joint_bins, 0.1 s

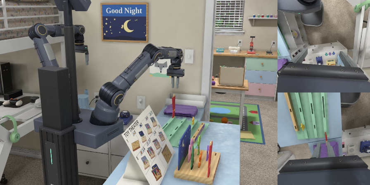R joints 9 47 6 49 -24 83 -11, 614 -331 260, -1 0 -100, -14 99 0, 19. L joints -3 -3 5 97 -20 89 8, 352 274 410, 0 0 -100, 0 100 0, 110. Torso joints 571. Base. Camera -1258 -1175 789, 82 50 -27, 52 -86 0

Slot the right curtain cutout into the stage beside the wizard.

127 133 128 126 128 126 129 45 128 128 128 128 128 128 128 255 128 128 128 128
